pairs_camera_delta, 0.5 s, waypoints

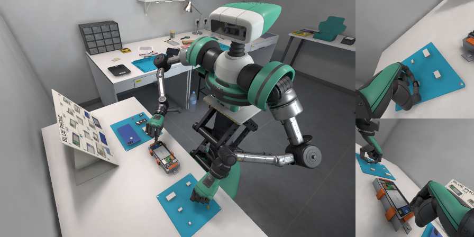R -114 114 878, -16 98 11, -19 8 -98, 0, tips 21 44 80, 18 47 124, 6 44 74, -10 40 66, -22 39 60. L 91 328 719, -5 77 63, 72 -41 56, 5, tips 18 -32 106, 18 -61 108, 6 -44 69, -9 -41 62, -21 -39 56. Base. Camera 1527, 2 -76 -66

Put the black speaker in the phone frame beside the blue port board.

R: position x=-13 y=-17 z=+15 thumb thumb_x=+0 thumb_y=+0 thumb_z=+0 index index_x=+0 index_y=+1 index_z=+1 middle middle_x=+0 middle_y=+0 middle_z=+0 ring ring_x=+0 ring_y=+0 ring_z=+0 little little_x=+0 little_y=+0 little_z=+0 | L: position x=+0 y=-4 z=-4 grip=-5 thumb thumb_x=+0 thumb_y=-3 thumb_z=-2 index index_x=+1 index_y=+4 index_z=-2 middle middle_x=+0 middle_y=+0 middle_z=-4 ring ring_x=+0 ring_y=-1 ring_z=-3 little little_x=+0 little_y=-1 little_z=-3 | base forward=+0 left=+0 turn_left=+0.0
